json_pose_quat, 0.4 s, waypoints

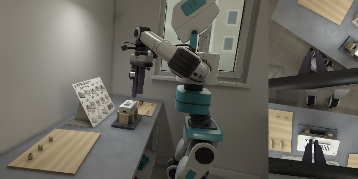R 415 -75 190, 0 0 -100, 4 100 0, 7. L 318 320 308, 1 0 -100, 65 -76 0, 15. Base. Camera 167 1175 486, 19 -96 -20, -98 -21 6
{"right": {"position": [0.415, -0.075, 0.190], "rotation": [0.000, -0.021, -1.000, 0.002], "gripper": 0.007}, "left": {"position": [0.318, 0.320, 0.308], "rotation": [0.000, -0.938, -0.347, -0.004], "gripper": 0.015}, "base": [0.000, 0.000, 0.000]}

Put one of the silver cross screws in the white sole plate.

{"right": {"position": [0.416, -0.077, 0.186], "rotation": [0.000, -0.022, -1.000, 0.001], "gripper": 0.000}, "left": {"position": [0.317, 0.320, 0.308], "rotation": [0.001, -0.938, -0.347, 0.001]}}
